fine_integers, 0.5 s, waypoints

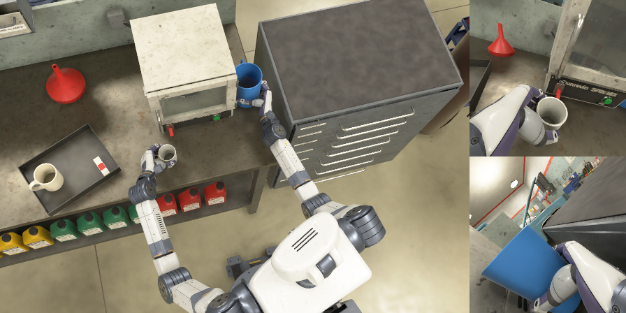R 749 -298 73, 92 36 -14, 36 -93 0, 96, tips 15 -12 122, 20 104 125, 3 98 126, -13 98 121, -28 97 106. L 678 99 64, 5 -76 -64, -100 -8 1, 51, tips 14 -13 124, 21 -79 125, 4 -79 126, -13 -74 121, -28 -74 109. Base. Camera 40 275 1794, 27 -21 -94, -54 -84 3
74915,-29778,7296,-21703,-4077,-18827,9600,1459,-1218,12222,2035,10422,12463,314,9810,12560,-1295,9784,12145,-2779,9672,10628,67826,9872,6400,17766,-16393,8199,5111,1427,-1273,12420,2110,-7895,12540,358,-7873,12561,-1266,-7380,12133,-2764,-7419,10922,0,0,0

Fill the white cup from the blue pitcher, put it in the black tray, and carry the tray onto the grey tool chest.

70714,-29031,13538,-21763,-4191,-18869,8390,1267,1044,12450,2046,8248,12895,402,8196,12452,-1239,8993,12196,-2769,9674,10640,65897,9346,13212,17751,-16401,8227,3621,1495,-3663,12024,2056,-6512,12327,412,-7005,12433,-1249,-7170,12116,-2756,-7403,10922,-22,8,-2
